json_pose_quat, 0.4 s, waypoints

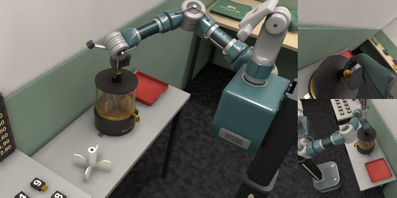R 594 -11 294, -1 0 -100, 44 -90 -1, 29, tips 18 24 124, 24 67 124, 6 69 125, -9 41 57, -22 40 53. Base. Camera -39 868 1054, 36 -68 -64, -84 -53 10
{"arm": {"position": [0.594, -0.011, 0.294], "rotation": [0.003, -0.974, -0.228, 0.004], "gripper": 0.029, "thumb": [0.018, 0.024, 0.124], "index": [0.024, 0.067, 0.124], "middle": [0.006, 0.069, 0.125], "ring": [-0.009, 0.041, 0.057], "little": [-0.022, 0.040, 0.053]}, "base": [0.000, 0.000, 0.000]}

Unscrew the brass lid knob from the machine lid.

{"arm": {"rotation": [-0.001, -0.982, 0.186, 0.006], "gripper": 0.026, "thumb": [0.019, 0.027, 0.124], "index": [0.024, 0.067, 0.125], "middle": [0.006, 0.069, 0.124], "ring": [-0.010, 0.041, 0.057], "little": [-0.022, 0.041, 0.053]}}
